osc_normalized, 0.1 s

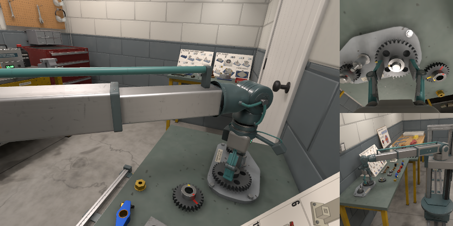R 534 -693 50, 0 0 -100, -95 31 0, 62. Base. Camera 71 -628 399, 88 27 -39, 32 -94 7

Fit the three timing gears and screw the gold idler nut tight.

[0.000, 0.000, 0.056, 0.000, 0.000, 0.000, -0.28, 0.000, 0.000, 0.000]
